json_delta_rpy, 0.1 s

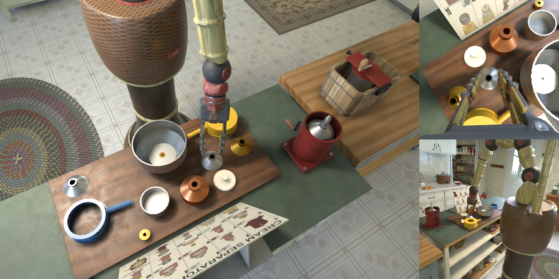R 567 -202 91, 24 -31 -92, -78 -62 0, 44. Base. Camera 847 -585 907, -32 42 -85, 76 64 3

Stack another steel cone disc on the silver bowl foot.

{"arm": {"position": {"x": 0.1, "y": 0.6, "z": -9.0}}}
